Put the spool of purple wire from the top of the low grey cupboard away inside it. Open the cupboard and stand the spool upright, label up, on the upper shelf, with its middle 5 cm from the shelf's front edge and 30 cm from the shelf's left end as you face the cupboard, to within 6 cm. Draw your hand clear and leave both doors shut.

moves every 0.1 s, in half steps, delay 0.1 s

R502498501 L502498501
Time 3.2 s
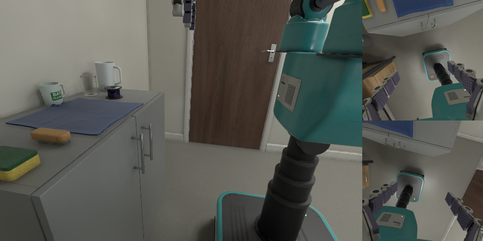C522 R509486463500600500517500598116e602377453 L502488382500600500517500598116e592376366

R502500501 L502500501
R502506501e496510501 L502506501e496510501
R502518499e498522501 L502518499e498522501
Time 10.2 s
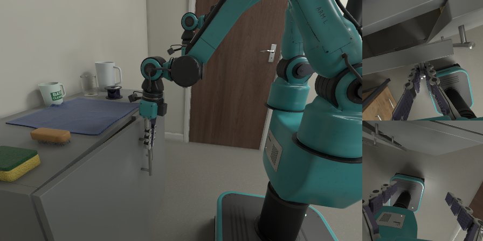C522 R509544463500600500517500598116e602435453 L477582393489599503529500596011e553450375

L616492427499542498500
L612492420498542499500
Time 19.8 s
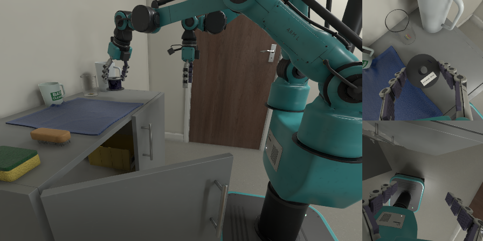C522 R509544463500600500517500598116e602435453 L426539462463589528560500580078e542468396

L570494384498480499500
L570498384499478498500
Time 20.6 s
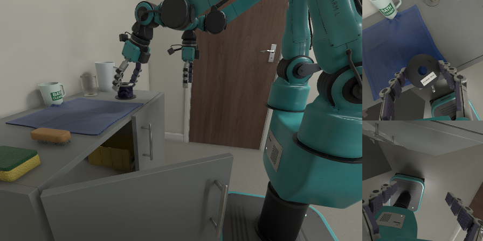C522 R509544463500600500517500598116e602435453 L450538423458589518539500592078e567443378

L570500384501478498500
L570502384499478498500
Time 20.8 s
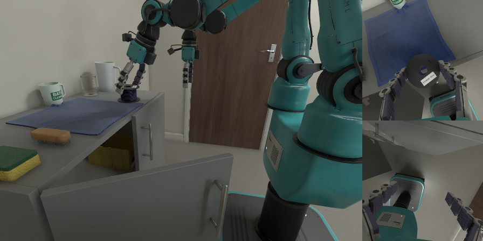C522 R509544463500600500517500598116e602435453 L456539413457589516533499594078e573440374

L567512385498480499500
L564528391498480499500
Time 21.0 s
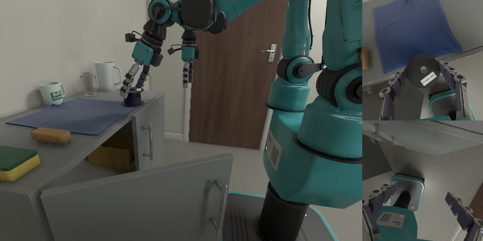C522 R509544463500600500517500598116e602435453 L461539403456589513527499596078e579437371

L551558410498484499500
L536584433498488499500
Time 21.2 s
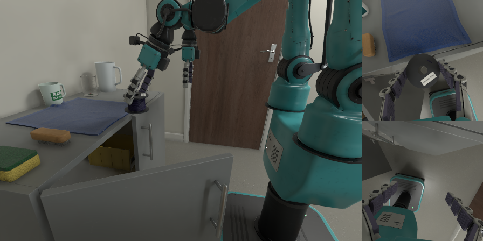C522 R509544463500600500517500598116e602435453 L468543392455589510521500598078e584435368

L516600463498492499500
L505600483
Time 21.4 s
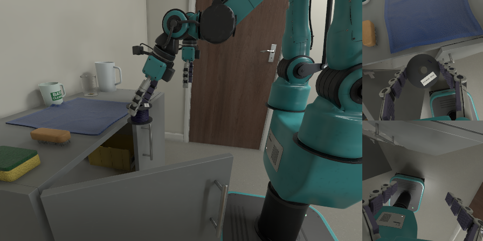C522 R509544463500600500517500598116e602435453 L470550388455589509519500598078e583436368

L499578496
L500552500
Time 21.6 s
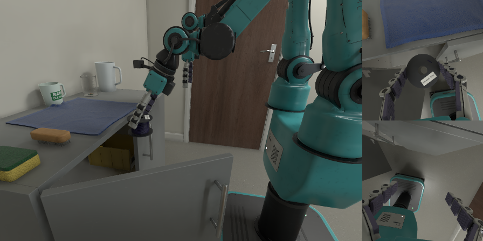C522 R509544463500600500517500598116e602435453 L470559387455589508517500598078e576438369

L502524501
L502508501
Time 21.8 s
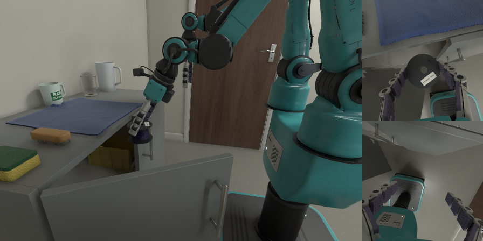C522 R509544463500600500517500598116e602435453 L469564387455589508517500599078e570440370

hold
hold
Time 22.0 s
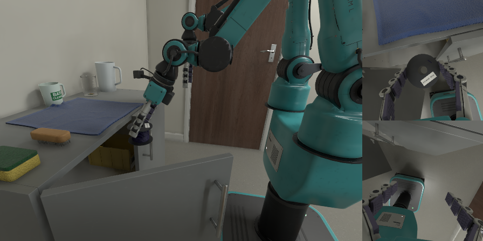C522 R509544463500600500517500598116e602435453 L469564387455589508517500599078e570440370

hold
L500506500
L498522501
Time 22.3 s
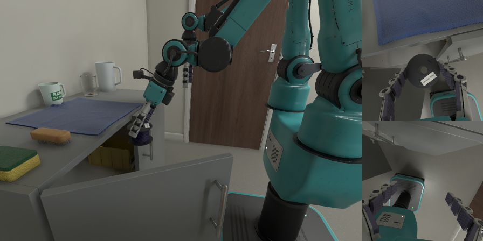C522 R509544463500600500517500598116e602435453 L469564387455589508517500599078e570440370

L493550502
L487576503
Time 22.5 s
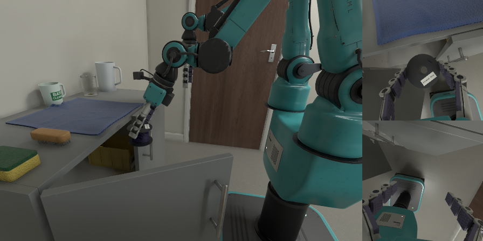C522 R509544463500600500517500598116e602435453 L469566387455589508517500599078e568441370

L482602504
L481616503
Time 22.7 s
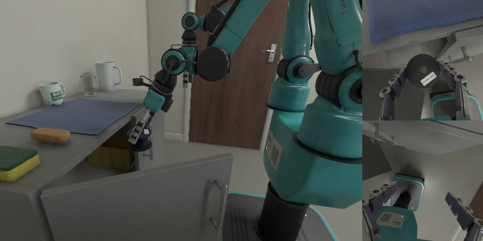C522 R509544463500600500517500598116e602435453 L468572387455589508517500599078e563444371

L476622504
L470622505
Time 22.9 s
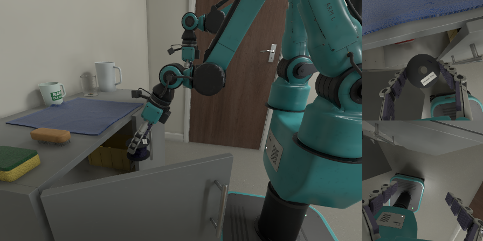C522 R509544463500600500517500598116e602435453 L466582388455589508517500598078e553450373

L459620508
L450616510
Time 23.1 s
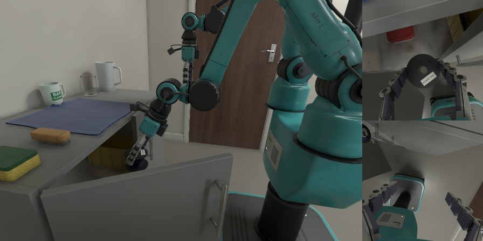C522 R509544463500600500517500598116e602435453 L464593388454589508517500598078e544458374

L439610511
L432604513
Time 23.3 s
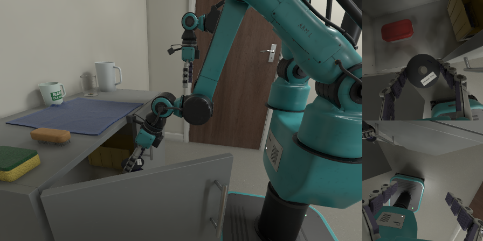C522 R509544463500600500517500598116e602435453 L459603389455589508517500598078e535468376

L424600513
L422598515
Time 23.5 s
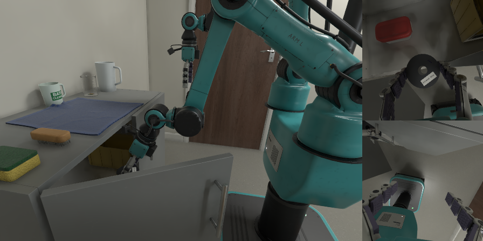C522 R509544463500600500517500598116e602435453 L454613390455589508517500598078e529477377

L426592514
L437584512
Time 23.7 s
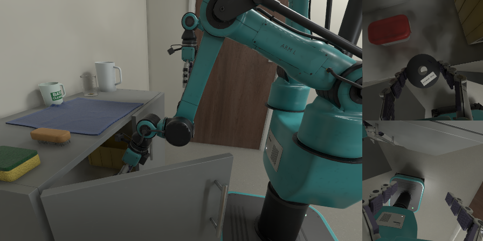C522 R509544463500600500517500598116e602435453 L447622391455589508517500598078e524486378

L456568509
L474552506
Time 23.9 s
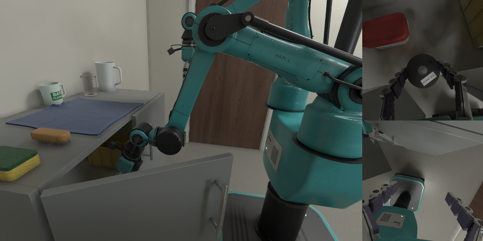C522 R509544463500600500517500598116e602435453 L440632392455589508517500599078e520499379

L487538501
L494528500
